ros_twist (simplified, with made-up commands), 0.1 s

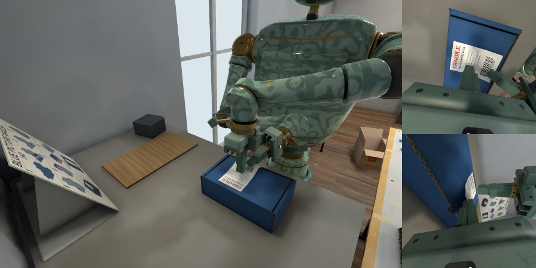R 439 -13 92, 89 -30 -36, 37 -2 93, 0. L 500 -17 111, 3 1 -100, -100 2 -3, 0. Base. Camera 916 190 474, -67 -57 -48, -62 78 -5

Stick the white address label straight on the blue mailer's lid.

right_twist: {linear: {x: 0.000, y: 0.000, z: 0.000}, angular: {x: 0.00, y: 0.00, z: 0.00}}
right_gripper: {position: 0.000}
left_twist: {linear: {x: -0.015, y: -0.013, z: -0.048}, angular: {x: 0.00, y: 0.00, z: 0.00}}
left_gripper: {position: 0.000}
cmd_vel: {linear: {x: 0.000, y: 0.000}, angular: {z: 0.00}}
